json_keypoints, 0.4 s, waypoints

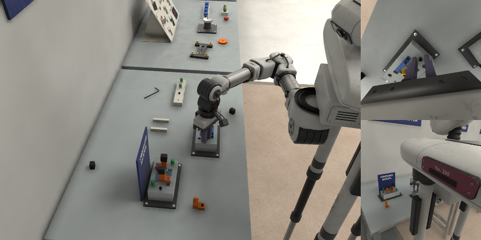R 567 -84 69, -1 0 -100, 47 88 -1, 18. Base. Camera 474 860 952, 15 -75 -64, -98 -20 0
{"arm": {"points": [567.5, -83.2, 188.8, 557.9, -100.5, 68.9, 575.8, -66.6, 68.7]}, "base": [0.0, 0.0, 0.000]}

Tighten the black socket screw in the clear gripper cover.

{"arm": {"points": [567.7, -82.1, 188.1, 564.8, -102.4, 68.3, 567.8, -64.1, 67.9]}, "base": [0.0, -0.2, 0.000]}
